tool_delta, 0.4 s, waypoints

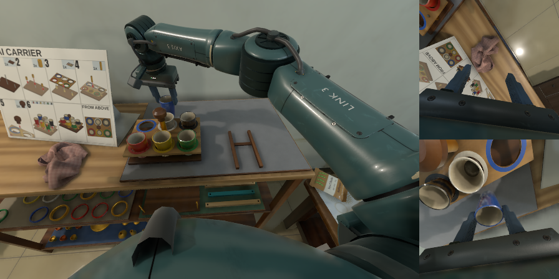R -150 296 481, 4 98 21, -98 -1 20, 51. L -458 175 231, 3 99 13, -73 11 -68, 70. Base. Head -14 46. Camera 1211, 0 72 70, 100 0 0

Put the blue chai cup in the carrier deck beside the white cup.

R500510424495500479490 L500500500 B500500500 E500500
